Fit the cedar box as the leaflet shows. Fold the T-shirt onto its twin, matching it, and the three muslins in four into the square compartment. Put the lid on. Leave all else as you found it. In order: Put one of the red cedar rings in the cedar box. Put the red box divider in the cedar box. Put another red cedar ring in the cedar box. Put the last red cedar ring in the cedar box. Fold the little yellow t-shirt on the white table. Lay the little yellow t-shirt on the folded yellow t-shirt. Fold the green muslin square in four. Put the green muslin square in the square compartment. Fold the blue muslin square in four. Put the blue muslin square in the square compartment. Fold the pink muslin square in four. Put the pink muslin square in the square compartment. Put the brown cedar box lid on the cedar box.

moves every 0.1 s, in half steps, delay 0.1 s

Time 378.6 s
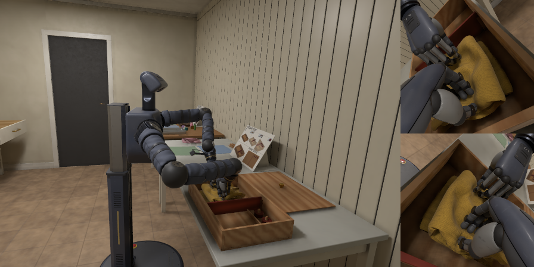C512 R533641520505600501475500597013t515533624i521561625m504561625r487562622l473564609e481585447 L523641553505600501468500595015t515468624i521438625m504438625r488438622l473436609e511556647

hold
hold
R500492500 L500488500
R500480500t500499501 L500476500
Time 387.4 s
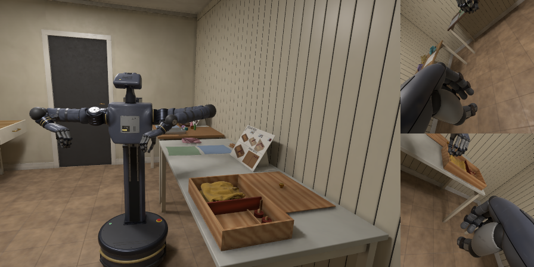C512 R326593555524596487595474484014t515532625i521561625m504561625r487562622l473564609e248563628 L429600574482596480584526548015t515468624i521438625m504438625r488438622l473436609e518550644

B493499540
B492499545
B492499550
L502500502500498500500 B491499554
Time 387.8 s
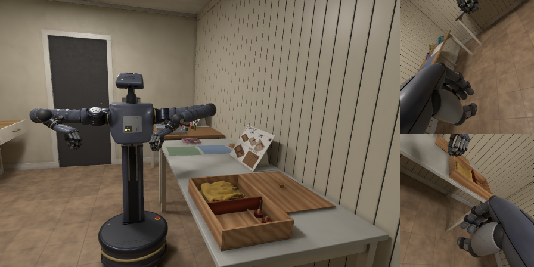C512 R341593552526596490596474497014t515532625i521561625m504561625r487562622l473564609e253564615 L441600584485596478577526559015t515468624i521438625m504438625r488438622l473436609e520550664

B490499559
R502500500 B490499563
B489499567
B488499570
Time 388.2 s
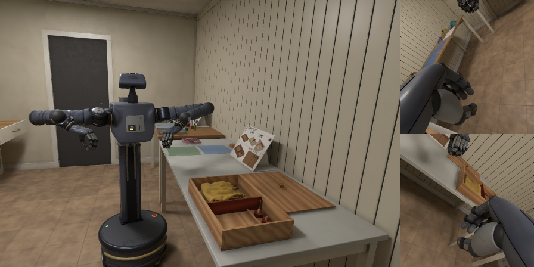C512 R367593551527596496595474518014t515532625i521561625m504561625r487562622l473564609e269564592 L457600605490596475561526575015t515468624i521438625m504438625r488438622l473436609e516550703

R500498500 B488499573
L499498502 B488499576
B488498579
B487498580
